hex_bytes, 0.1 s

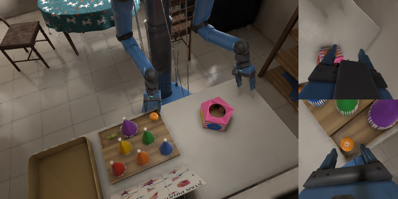R -76 1010 579, -3 91 -40, -100 0 8, 72. L 446 908 640, 26 86 -43, 54 -50 -68, 70. Base. Camera 1094, -8 84 54, 100 10 0

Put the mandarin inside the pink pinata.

8017F984F8068017F33BE800800800800800800416800800800
